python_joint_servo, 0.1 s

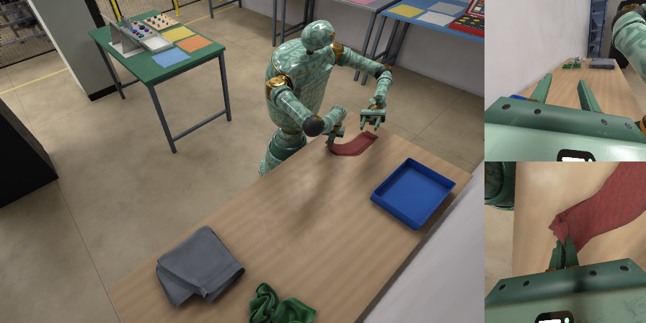R joints 100 22 -115 123 101 -83 7, 342 -71 862, 1 -1 -100, 87 50 0, 4. L joints 77 35 -83 108 -150 0 -156, 510 -67 1079, 31 -95 0, -91 -30 -29, 50. Torso joints 306. Base. Camera 845 -1130 1975, -52 42 -75, 68 73 -6
right.servo_j([1.737, 0.389, -2.002, 2.148, 1.756, -1.448, 0.125])
right.gripper.move(0.004)
left.servo_j([1.347, 0.605, -1.452, 1.877, -2.610, 0.000, -2.716])
left.gripper.move(0.050)
torso.move(0.306)
base.move(0.000, 0.000, 0.000)

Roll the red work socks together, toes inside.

right.servo_j([1.750, 0.406, -1.998, 2.153, 1.771, -1.450, 0.109])
right.gripper.move(0.000)
